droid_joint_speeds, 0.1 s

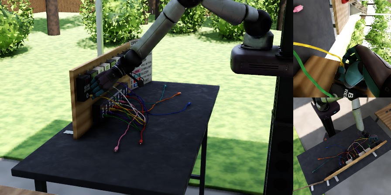R joints -39 70 -28 79 -45 -43 -12, 692 308 181, 76 3 -65, -4 100 0, 2, tips 18 34 106, 19 57 108, 6 45 62, -10 43 56, -22 42 51. Torso joints 903. Base. Camera 82 1642 645, 26 -92 -31, -96 -27 0

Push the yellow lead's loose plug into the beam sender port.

[0.05, 0.03, 0.00, -0.11, -0.08, 0.03, 0.08, 1.00, 0.000, 0.000, 0.000, 0.000, 0.000, 0.000, 0.000, 0.000, 0.000, 0.000, 0.000, 0.000, 0.000, 0.000, 0.000, 0.000, 0.000, 0.000, 0.00]
